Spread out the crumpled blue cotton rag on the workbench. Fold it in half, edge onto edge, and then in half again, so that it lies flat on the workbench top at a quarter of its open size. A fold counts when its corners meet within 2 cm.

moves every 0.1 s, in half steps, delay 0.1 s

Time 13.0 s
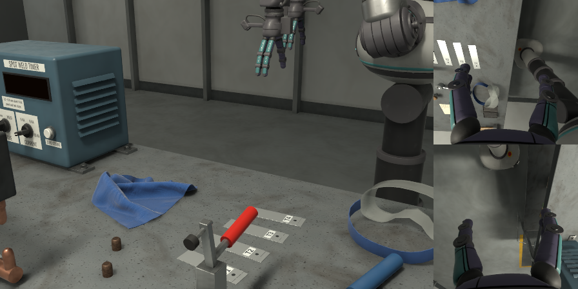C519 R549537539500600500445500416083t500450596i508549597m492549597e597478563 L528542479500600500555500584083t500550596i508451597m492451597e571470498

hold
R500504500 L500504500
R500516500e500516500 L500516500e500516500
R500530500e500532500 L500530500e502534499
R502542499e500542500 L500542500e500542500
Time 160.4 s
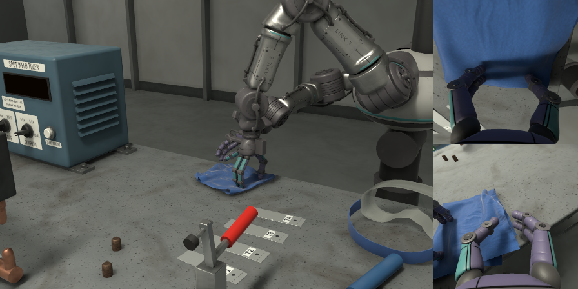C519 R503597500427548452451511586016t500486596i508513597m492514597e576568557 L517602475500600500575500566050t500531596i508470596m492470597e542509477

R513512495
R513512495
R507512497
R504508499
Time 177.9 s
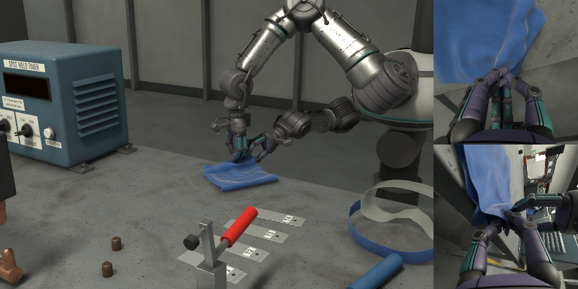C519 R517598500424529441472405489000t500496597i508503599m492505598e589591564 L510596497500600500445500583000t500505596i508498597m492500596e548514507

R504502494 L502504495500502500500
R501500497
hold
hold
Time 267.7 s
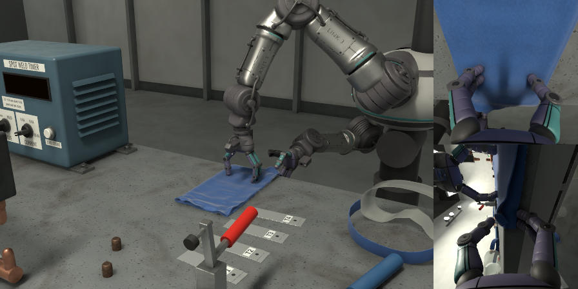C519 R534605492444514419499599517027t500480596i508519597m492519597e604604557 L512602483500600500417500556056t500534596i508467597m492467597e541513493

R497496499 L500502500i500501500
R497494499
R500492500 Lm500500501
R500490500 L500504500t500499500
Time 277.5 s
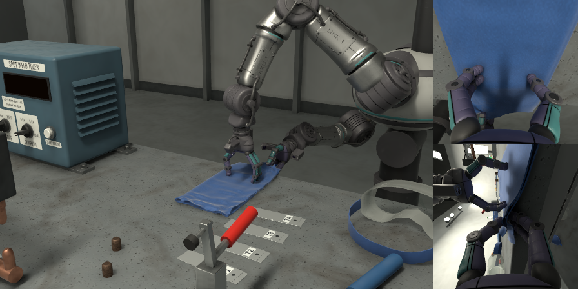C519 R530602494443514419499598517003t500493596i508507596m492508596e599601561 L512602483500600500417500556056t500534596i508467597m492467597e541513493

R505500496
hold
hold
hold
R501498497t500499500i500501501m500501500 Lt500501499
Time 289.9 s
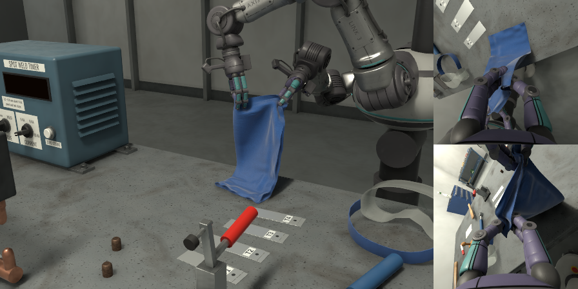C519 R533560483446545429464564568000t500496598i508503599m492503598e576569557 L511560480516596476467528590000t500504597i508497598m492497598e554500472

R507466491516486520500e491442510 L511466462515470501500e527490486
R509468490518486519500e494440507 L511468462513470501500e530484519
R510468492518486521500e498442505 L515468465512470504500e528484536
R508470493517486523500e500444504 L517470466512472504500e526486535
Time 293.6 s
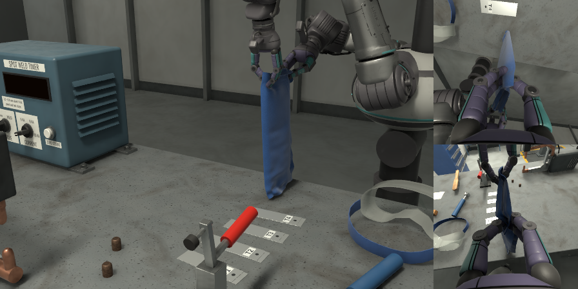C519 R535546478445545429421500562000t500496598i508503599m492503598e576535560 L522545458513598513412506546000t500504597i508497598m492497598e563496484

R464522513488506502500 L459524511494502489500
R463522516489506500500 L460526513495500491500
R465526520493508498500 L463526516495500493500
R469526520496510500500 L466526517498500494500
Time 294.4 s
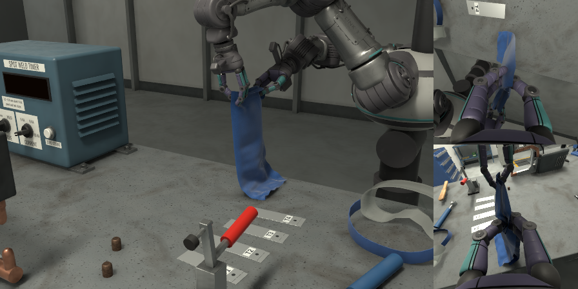C519 R522555483439537431427506568000t500496598i508503599m492503598e574544561 L509554464523597508413517546000t500504597i508497598m492497598e547505486

hold
R501500504
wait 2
R501500502
R497500503497502499500 L496500501
R492500507497504499500 L489500504497500499500
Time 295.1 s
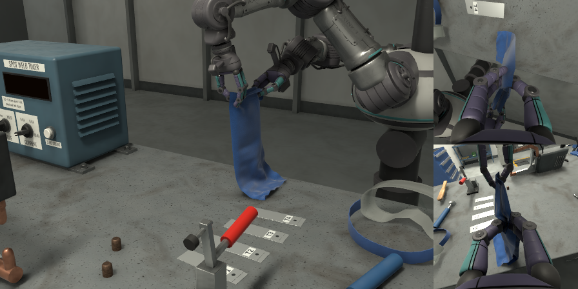C519 R521556483438537431427506568000t500496598i508503599m492503598e574545562 L508555464524597508413518546000t500504597i508497598m492497598e547506486

R485500512498506501500 L482500509
R480500514498506501500 L477502513497502499500
R477500517498508501500 L474502512497502499500
R477500517498508501500 L474502512499500496500
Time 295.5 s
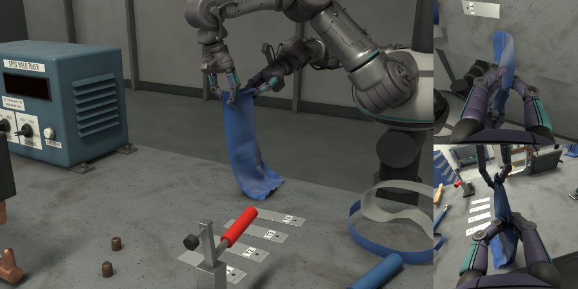C519 R517556486435536433430506571000t500496598i508503599m492503598e574545561 L503555467525597506413519546000t500504597i508497598m492497598e544508487

R480500514498506501500 L478500510499500496500
R485500512497504499500 L482500509
R493500509499504498500 L489502504
R498500505 L496502501
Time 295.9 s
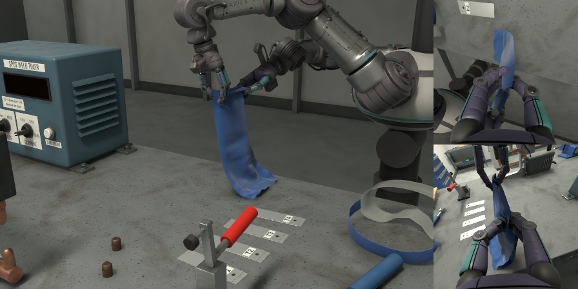C519 R513556488433536435433507573000t500496598i508503599m492503598e574545561 L500555469526596505414521546000t500504597i508497598m492497598e541511486

hold
hold
R501500504498500501500
hold
hold
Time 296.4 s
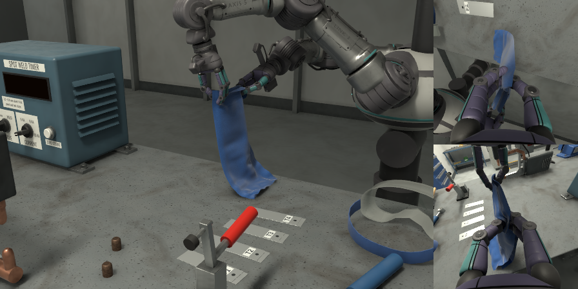C519 R513556488433536435433507574000t500496598i508503599m492503598e574545561 L500555469526596506414521546000t500504597i508497598m492497598e541511486

R498504505500502500500 L494506502498500501500
R491512510500504500500 L488514507
R484522514497506499500 L481522511497500499500
R479528518497508499500 L478528515496500500500
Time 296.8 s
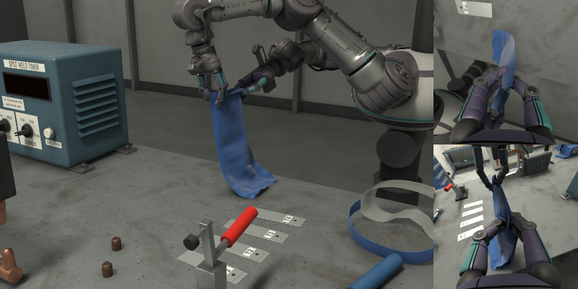C519 R512557489432536436434507575000t500496598i508503599m492503598e574546561 L499556470526596505414521546000t500504597i508497598m492497598e540512487

R475530520498508501500 L474530516496502500500
R475532520498508501500 L472532517496502500500
R475534520498510501500 L472534517496500500500
R478532521498510501500 L474532516496500500500
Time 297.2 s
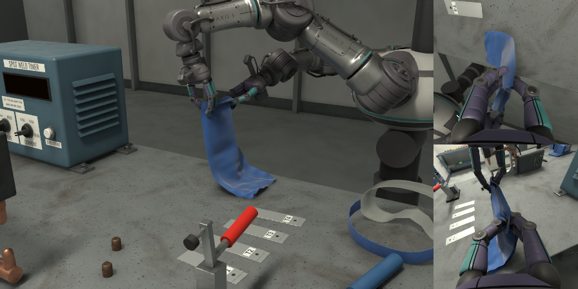C519 R507563492428535439438507578000t500496598i508503599m492503598e574550560 L493562473526596502414523546000t500504597i508497598m492497598e535518488

R483526517497508499500 L480526514496500500500
R488518513497506499500 L485520510
R493512509 L489512506
L496506501
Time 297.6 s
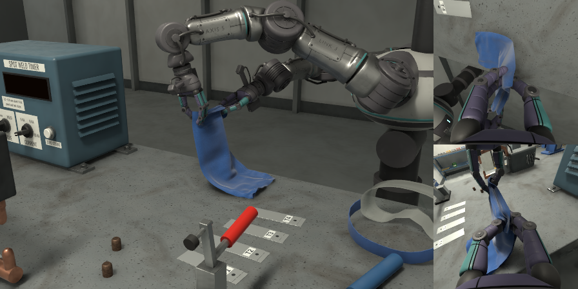C519 R503568495425534443442508581000t500496598i508503599m492503598e574554560 L489568477527596499414524545000t500504597i508497598m492497598e532523488

hold
R501500504
hold
R501496504 L499496498
R505484502502498499500 L503484497501500502500
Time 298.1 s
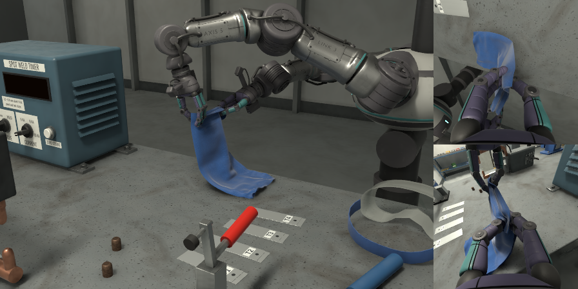C519 R502569496425534443442508581000t500496598i508503599m492503598e574554559 L488568477527596499414524545000t500504597i508497598m492497598e531524488

R509468501 L509470495504500505500
R513456500504496499500 L514456493505500509500
R514448497504494499500 L515448490505500509500
R516444496506492498500 L515444490506500511500
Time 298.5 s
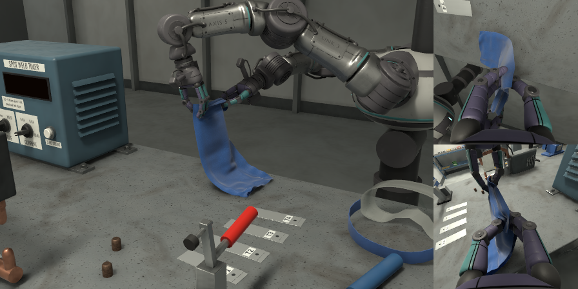C519 R504561495427535442440506580000t500496598i508503599m492503598e574547560 L490561476522597502413519546000t500504597i508497598m492497598e536517487

R518444496506492498500e506466504 L518446491508500510500
R520446497504492500500e504474505 L520448490507500512500
R520450497505492502500e503476503 L520450490507500512500
R520452497505492502500 L518452491507500512500
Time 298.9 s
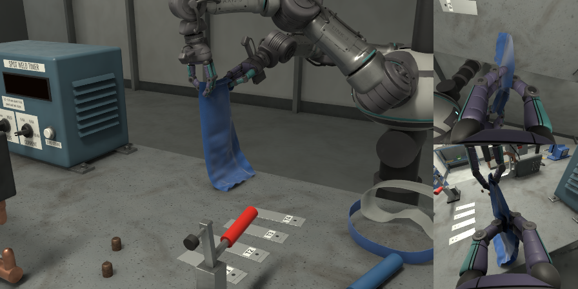C519 R507551494430538439436504577000t500496598i508503599m492503598e575542560 L494550475515599507412510547000t500504597i508497598m492497598e541511486

R518458497503492501500 L518458491506500511500
R515468499502494499500 L514468493503500507500
R509476501502496499500 L509480495502500506500
R504488500 L503490497
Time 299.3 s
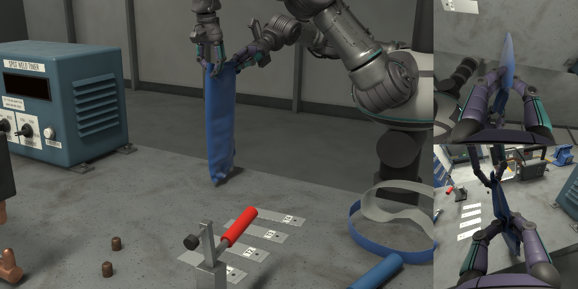C519 R511542493433539437431501573000t500496598i508503599m492503598e576537560 L497541473508599511412501547000t500504597i508497598m492497598e547505485

hold
hold
R501500504
hold
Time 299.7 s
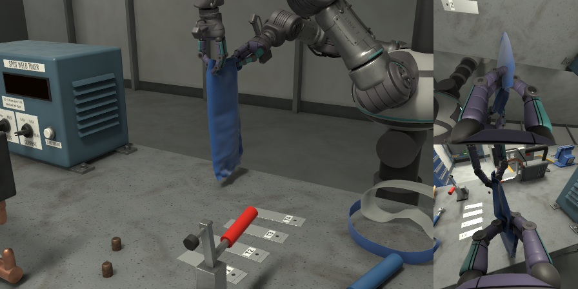C519 R511541492434539436431500572000t500496598i508503599m492503598e576536560 L498540473506599512412500547000t500504597i508497598m492497598e547505485

hold
hold
hold
hold
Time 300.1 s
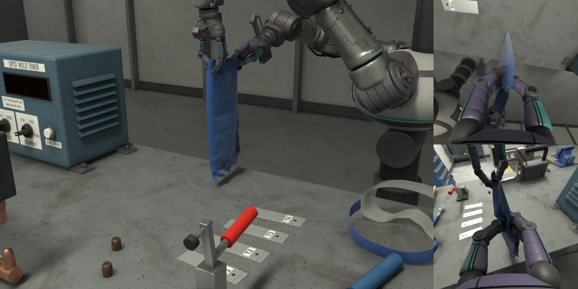C519 R511541492434539436431500572000t500496598i508503599m492503598e576536560 L498540473506599512412500547000t500504597i508497598m492497598e547505485

hold
hold
hold
hold
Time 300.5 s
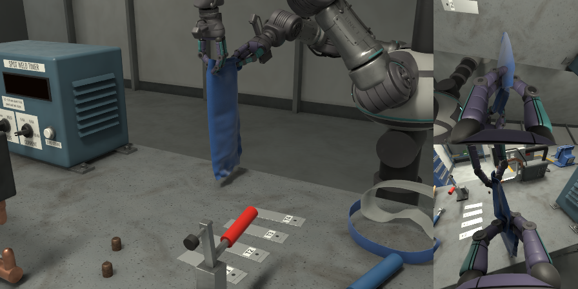C519 R511541492434539436431500572000t500496598i508503599m492503598e576536560 L498540473506599512412500547000t500504597i508497598m492497598e547505485

hold
hold
hold
hold
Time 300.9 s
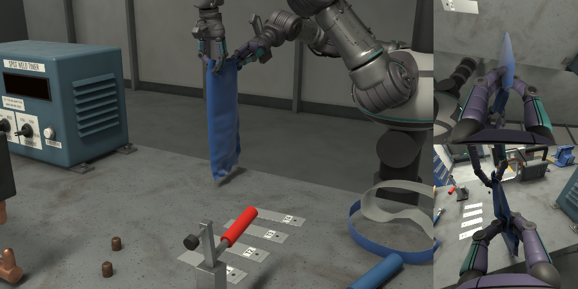C519 R511541492434539436431500572000t500496598i508503599m492503598e576536560 L498540473506599512412500547000t500504597i508497598m492497598e547505485

R503506501498500501500 L501508497501500502500
R504514500 L505516496501500504500
R509518497501498502500 L510518492502500506500
R515520490501496502500 L514520486505500507500
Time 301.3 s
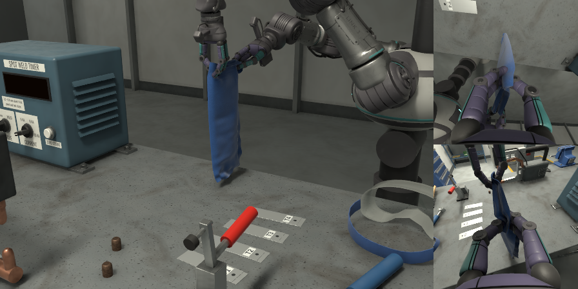C519 R511543492434539436430500572000t500496598i508503599m492503598e576537560 L499542473504599513412498547000t500504597i508497598m492497598e548504485

R522518485503494501500 L521518482507500506500
R526516484503494501500 L525516480506500504500
R528516483501494502500 L527518479504502505500
R530518483501492502500e498510507 L528520479505502507500
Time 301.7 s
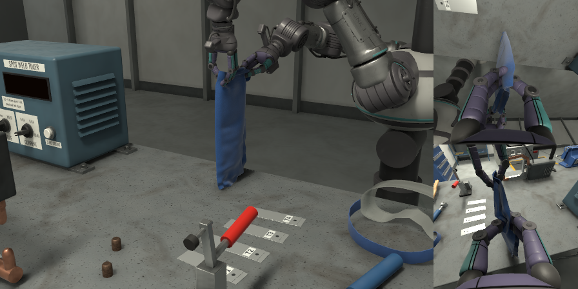C519 R517547488436538433427497568000t500496598i508503599m492503598e576537562 L504546468500598518412491547000t500503597i508497598m492497598e554500484

R530522483503492501500e498512505 L530522478507500506500
R530524483503492503500e498510505 L528524479507500506500e515494501
R529526485505492502500e499510503 L527526481504502505500e506498511
R527526488504494500500 L525526482501500504500e502500512
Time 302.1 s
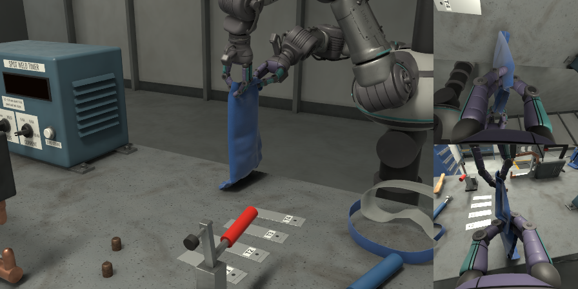C519 R523552484440539431423493563000t500496598i508503599m492503598e575539562 L510551464495597522413485547000t500503597i508497598m492497598e558498484

R522522490502496499500 L520522486501500504500e501502508
R516516492502496499500 L514516491e500502506
L507510495e499502503
R504502500 L503504497e498500501
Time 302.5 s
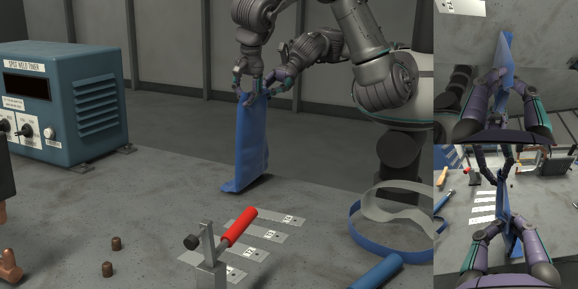C519 R526555482441541430421492561000t500496598i508503599m492503598e575541562 L513554462493597523413483546000t500503597i508497598m492497598e558499486

hold
hold
hold
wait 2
R509510497498498501500 L506512493
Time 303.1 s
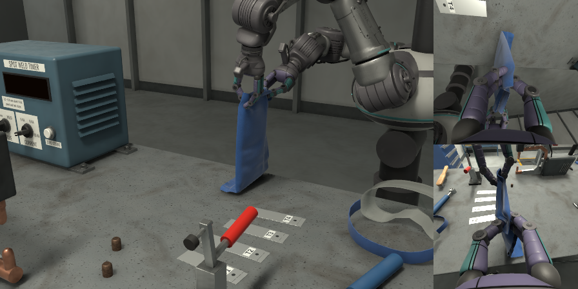C519 R526556482441541430421492561000t500496598i508503599m492503598e575541562 L513555462493597523413483546000t500503597i508497598m492497598e558499486

R519522489499498503500 L517524487
R528532483501496502500 L526532484e497502499
R534538481501494502500 L531538480e493504503
R535542479499494503500 L533542479e492502495
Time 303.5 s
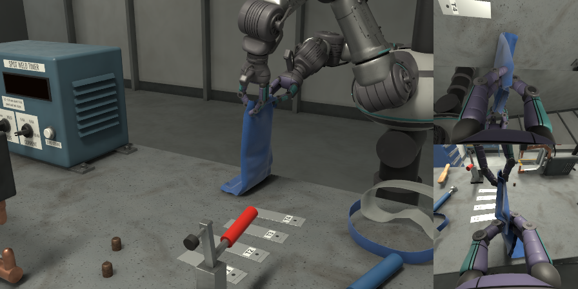C519 R530561479443540428420491559000t500496598i508503599m492503598e574546561 L517560459493597523413483546000t500503597i508497598m492497598e557499486

R537544478497494503500 L534544477e495500487
R537544478497492503500 L536546476e488506490
R537544480499492503500 L537546478e483508489
R535542480500494504500 L534544481e487504481
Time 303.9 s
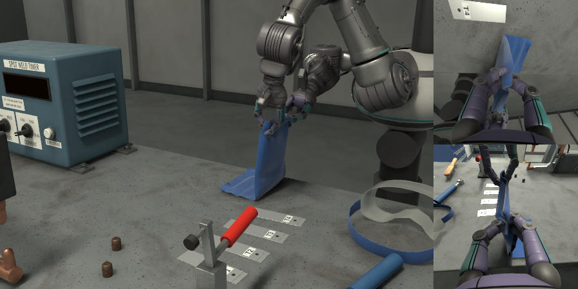C519 R536569474445538425418489556000t500496598i508503599m492503598e574553560 L524568455493597523413483546000t500503597i508497598m492497598e556499484

R534540481500494504500 L532540482e490502474
R527532486499496503500 L524532485
R520520490498498501500e505534496 L517522489
R513510495498498501500 L509512495
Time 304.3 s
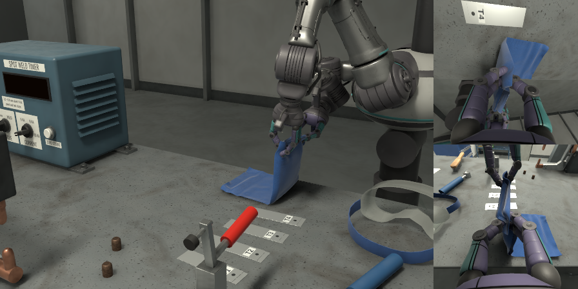C519 R543577470447536423416487552000t500496597i508503599m492503598e574561558 L530576451493597523413483546000t500503597i508497598m492497598e554500479

hold
hold
hold
R490502508496504495500 L489502506496502495500
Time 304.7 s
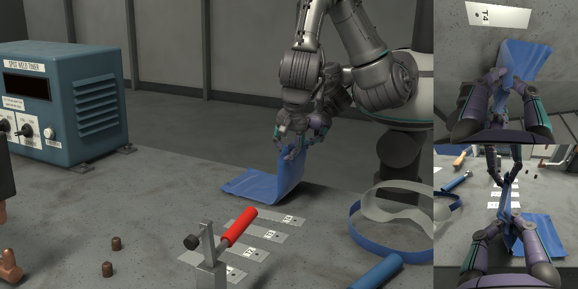C519 R544579470448536423415487551000t500496597i508503599m492503598e575564558 L532578450493597523413483546000t500503597i508497598m492497598e554500478

R480504516494506489500 L478504515494502489500
R470504524491510482500 L465506521491500482500
R463504527490514478500 L460508525487500477500
R463508527487514477500 L457510529486500475500
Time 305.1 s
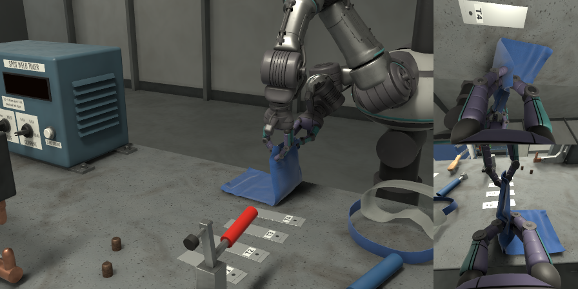C519 R538580474446538424418499558000t500496597i508503599m492503598e575564560 L525579454505599516412497547000t500503597i508497598m492497598e548505486

R464510528487514477500 L457514529488500474500
R467516525487516477500 L463520527490502478500
R470522522485516478500 L466526523489502483500
R473526521485516478500 L468530523492500484500
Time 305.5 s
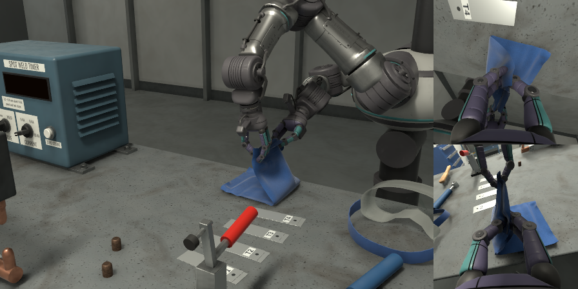C519 R531583478445539426425516564000t500496597i508503599m492503598e575566561 L518582459519598509413513547000t500504597i508497598m492497598e542512492

R473526521486516480500 L470532522492500484500
R475526520486518480500 L472532521492500484500
R477524519487516481500 L475530520493500486500
R482518515488512485500 L480524516494500489500
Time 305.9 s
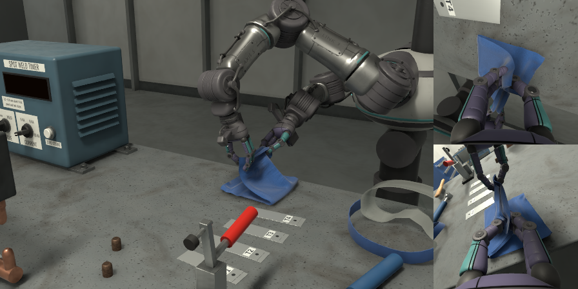C519 R525589483442540429438535570000t500496597i508503599m492503598e577572562 L511589464532595503415527546000t500504597i508497598m492497598e535523496

R489512511492508490500 L485516510497500493500
R494506507496504495500 L491508505499500496500
hold
R503500501499502498500
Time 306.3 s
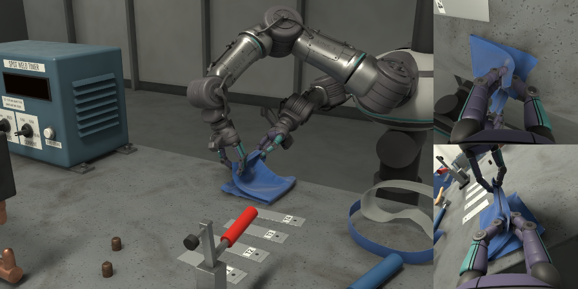C519 R523590484441540430442540571000t500496597i508503599m492503598e578573561 L509591466535594501416530545000t500504597i508497598m492497598e533526496

R503500501
hold
L500502500
R500504504497502499500 L499506503499500496500
R496510508496504495500 L494512507498500494500
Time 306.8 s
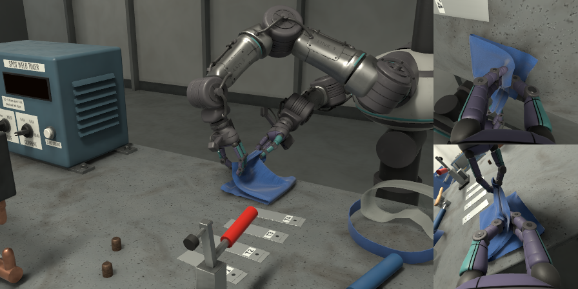C519 R523590484441541430443540571000t500496597i508503599m492503598e578573561 L509591466535594501416530545000t500504597i508497598m492497598e533526496

R493514511493506492500 L490516508497500493500
R493516511492508490500 L489520511495500491500
R493518509492508490500 L489522511494500489500
R493516509493506492500 L490522508497500491500
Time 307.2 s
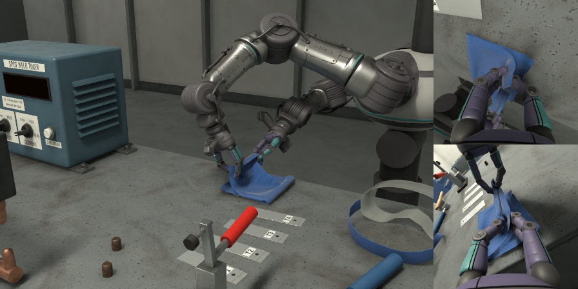C519 R522593486441541431447546572000t500496598i508503599m492503598e578575561 L508594467539592499418536544000t500504597i508497598m492497598e531530496

R495516508493504494500 L492520507497500493500
R496514508495504493500 L494518507
R498512507496504495500 L495514504497500497500
R500508504 L496510501
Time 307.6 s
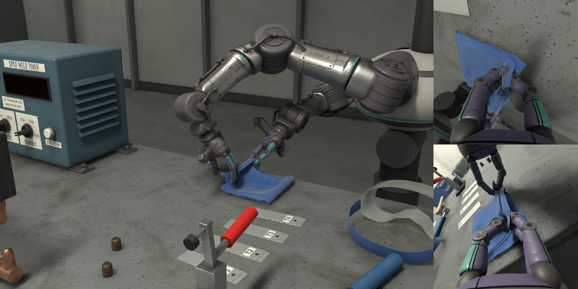C519 R520597487440541431452551572000t500496598i508503599m492503598e579577561 L506599469544590497420541543000t500504597i508497598m492497598e529535496

R501504502 L498506501499500498500
hold
L501502497
hold
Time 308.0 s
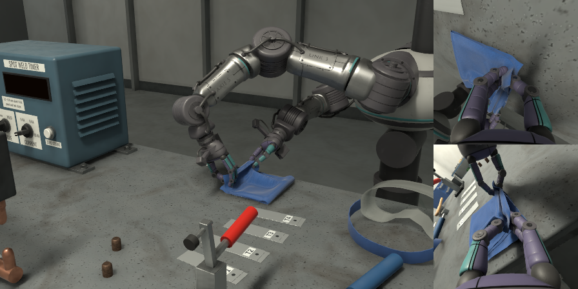C519 R520598487440541431453552571000t500496598i508504599m492503598e579577561 L505600470545589496420542543000t500504597i508497598m492497598e529536496

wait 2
R503498503t500516491i500486492m500490494
R503496503t500504496i500497496m500499498
R503494503t500491498i500509497m500510499
R504494505t500486499i500513498m500514500
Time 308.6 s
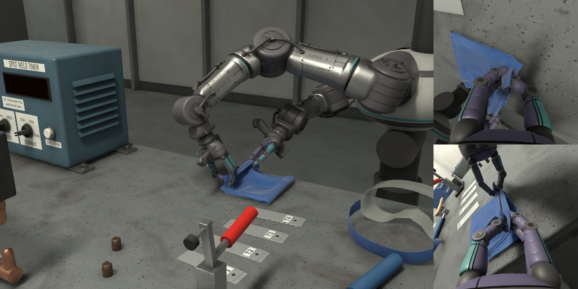C519 R520597487440541431453552571000t500496597i508505599m492504597e579577561 L505600469545589496420542543000t500504597i508497598m492497598e529536496

Rt500485499i500514498m500514500
R501496504t500491500i500509500m500508500
R501496504t500497500i500503500
R502496506
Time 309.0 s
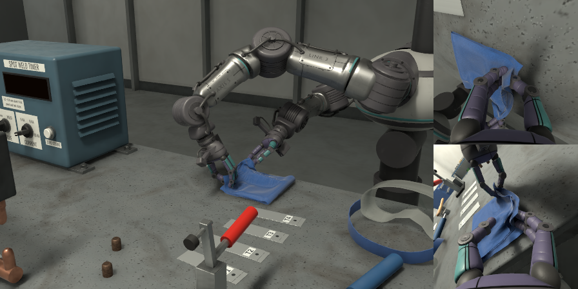C519 R520596489440541431453552571025t500481596i508518597m492517597e580577563 L505600469545589496420542543000t500504597i508497598m492497598e529536496

R504498511
R506498517
R510498520
R511498524e510510522
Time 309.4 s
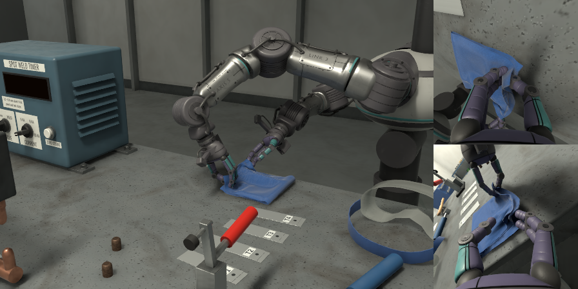C519 R521596491440541431453552571024t500482596i508517597m492518597e580577565 L505600469545589496420542543000t500504597i508497598m492497598e529536496

R512496526e512510526
R514494525
R514492520
R513492517
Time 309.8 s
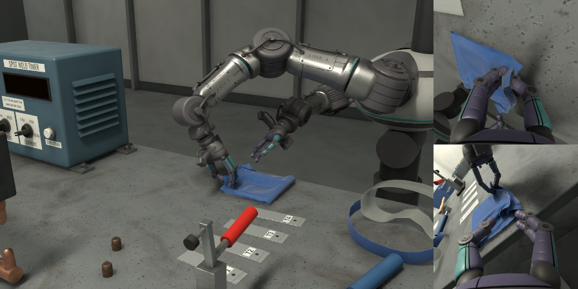C519 R524595497440541431453552571024t500482596i508517597m492518597e582579570 L505600469545589496420542543000t500504597i508497598m492497598e529537496

R506496511
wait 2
R502500499
hold
R500500500503498501500t500498500i500502500m500501500
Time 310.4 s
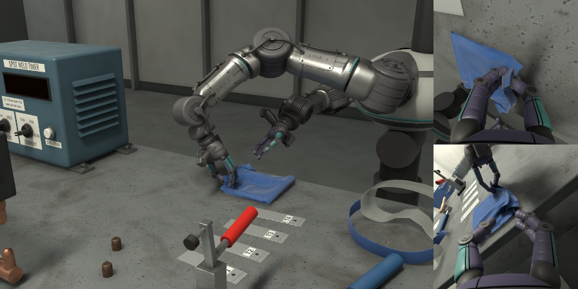C519 R525594498440541431453552571024t500482596i508517597m492518597e583579573 L505600469545589496420542543000t500504597i508497598m492497598e529537496

R499498498514490514500m500502500
R499498496528480530500
R497498497537474537500m500501500
R497500499541472540500
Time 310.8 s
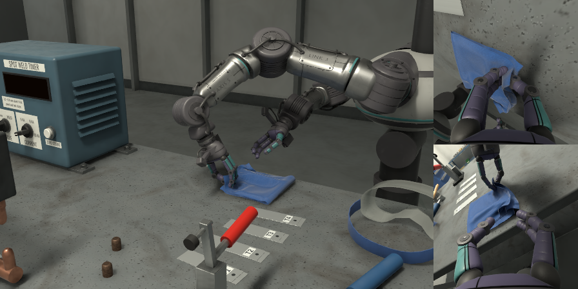C519 R525594498441542431437529572028t500480596i508519597m492519597e581573574 L505600469545589496420542543000t500504597i508497598m492497598e529537496

R499500498541470540500
R499498496541470540500
R498498494539472541500
R497500497539472541500
